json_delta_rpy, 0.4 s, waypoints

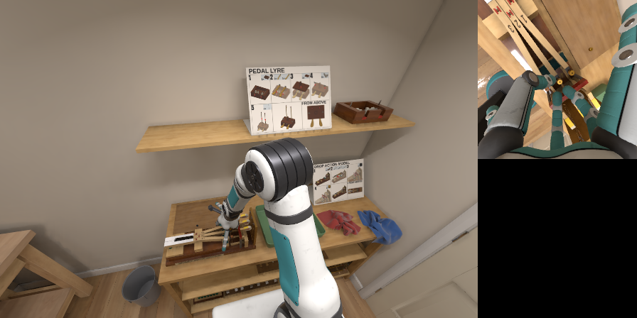R 519 126 1057, 31 9 -95, 5 -100 -8, 20, tips 0 -18 146, 113 -37 129, 11 14 146, -11 15 147, -113 -37 129. Base. Camera 27 169 1838, 79 -17 -59, -21 -98 0

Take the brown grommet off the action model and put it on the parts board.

{"arm": {"position": {"x": -19.6, "y": -10.6, "z": -19.1}, "rotation": {"roll": -5.0, "pitch": 14.6, "yaw": 7.4}, "thumb": {"thumb_x": 0.0, "thumb_y": -0.1, "thumb_z": -0.4}, "index": {"index_x": 0.0, "index_y": -0.1, "index_z": 0.0}, "middle": {"middle_x": -0.6, "middle_y": -0.6, "middle_z": -0.5}, "ring": {"ring_x": 0.1, "ring_y": 0.3, "ring_z": -0.4}, "little": {"little_x": -0.1, "little_y": -0.1, "little_z": 0.3}}}
